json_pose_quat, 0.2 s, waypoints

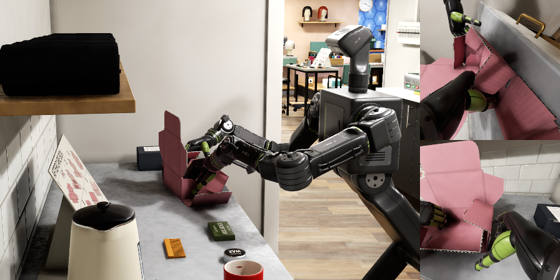R 515 -286 58, 17 66 -73, 98 -4 19, 71, tips 15 -12 123, 14 105 124, 6 43 74, -10 41 66, -21 39 60. L 555 -61 24, 59 7 -80, -14 99 -1, 0, tips 15 -42 124, 19 -55 126, 4 -53 125, -12 -50 121, -27 -48 107. Base. Camera 815 1769 576, -17 -97 -20, -99 17 0
{"right": {"position": [0.515, -0.286, 0.058], "rotation": [0.182, -0.646, -0.668, -0.321], "gripper": 0.071, "thumb": [0.015, -0.012, 0.123], "index": [0.014, 0.105, 0.124], "middle": [0.006, 0.043, 0.074], "ring": [-0.010, 0.041, 0.066], "little": [-0.021, 0.039, 0.060]}, "left": {"position": [0.555, -0.061, 0.024], "rotation": [0.313, -0.066, 0.947, 0.017], "gripper": 0.000, "thumb": [0.015, -0.042, 0.124], "index": [0.019, -0.055, 0.126], "middle": [0.004, -0.053, 0.125], "ring": [-0.012, -0.050, 0.121], "little": [-0.027, -0.048, 0.107]}, "base": [0.000, 0.000, 0.000]}

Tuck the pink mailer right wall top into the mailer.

{"right": {"position": [0.516, -0.281, 0.058], "rotation": [0.189, -0.643, -0.664, -0.331], "index": [0.016, 0.107, 0.123], "middle": [0.006, 0.044, 0.073], "little": [-0.021, 0.039, 0.059]}, "left": {"position": [0.554, -0.060, 0.013], "rotation": [0.305, -0.066, 0.950, 0.019], "thumb": [0.021, -0.074, 0.108], "index": [0.019, -0.032, 0.115], "middle": [0.005, -0.049, 0.123], "ring": [-0.012, -0.047, 0.120], "little": [-0.025, -0.046, 0.106]}}
